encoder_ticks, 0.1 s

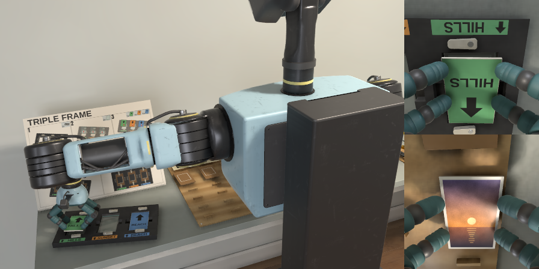R joints 70 25 -94 95 -109 80 -16, 430 -47 7, 0 0 -100, -1 -100 0, 45, tips 19 -31 115, 19 30 115, -19 30 114, -19 -30 114. L joints 70 82 -94 90 83 -75 -95, 385 509 15, -13 9 -99, 27 96 5, 39, tips 19 28 113, 19 -28 113, -19 -28 113, -19 28 113. Torso joints 699. Base. Camera -619 423 726, 86 -27 -42, -32 -95 -5
2847,2330,979,3133,803,2954,1862,45,19,-31,115,19,30,115,-19,30,114,-19,-30,114,2849,2981,978,3075,2989,1200,966,39,19,28,113,19,-28,113,-19,-28,113,-19,28,113,699,0,0,2048

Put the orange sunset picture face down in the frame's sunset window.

2845,2328,978,3130,801,2951,1861,45,19,-31,115,19,30,115,-19,30,115,-19,-30,115,2838,2985,979,3054,3033,1228,932,24,19,25,112,19,-23,112,-19,-23,111,-19,23,112,699,0,0,2048
